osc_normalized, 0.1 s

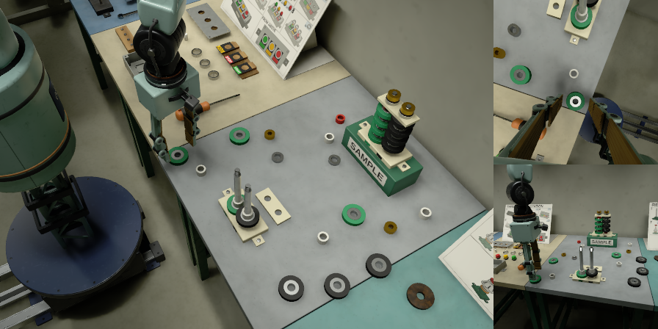R 365 -290 62, -2 1 -100, -98 -21 1, 70. Camera 159 -1014 970, 29 52 -81, 87 -49 0

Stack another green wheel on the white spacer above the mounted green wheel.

[0.001, 0.002, -0.009, 0.000, 0.000, 0.000, 0.21]
